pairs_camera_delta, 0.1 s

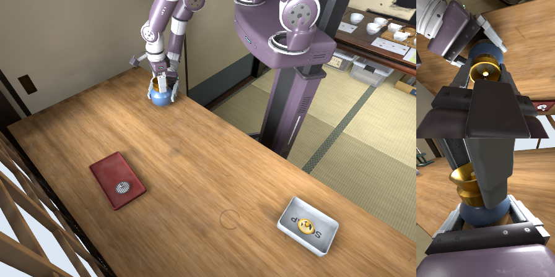R -199 -180 1044, -17 89 -42, -99 -14 10, 92. L -197 -221 1005, -3 66 75, 43 68 -59, 60. Camera 694, 2 -66 -75

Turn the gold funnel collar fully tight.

R: position x=+1 y=+1 z=-2 rotation rx=+0.0 ry=-1.0 rz=-1.3 grip=-9 | L: position x=+1 y=+0 z=+0 rotation rx=+0.0 ry=+1.3 rz=+1.3 grip=-10
